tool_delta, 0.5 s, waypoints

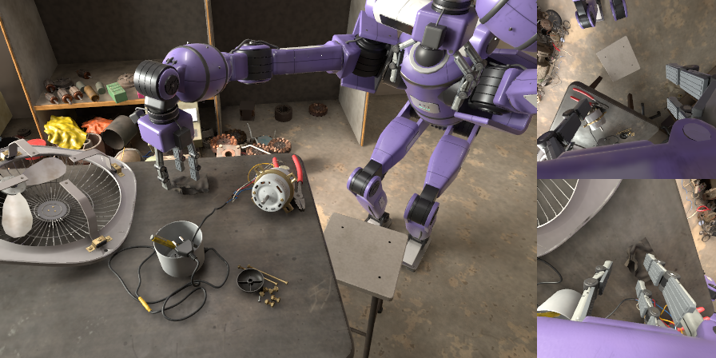R -221 644 730, 0 100 0, 64 0 77, 53. L 320 427 740, 0 100 0, 78 0 -62, 128. Camera 1433, 0 67 74, 100 0 0

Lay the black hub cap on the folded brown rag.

R493507486500500407500 L500500500
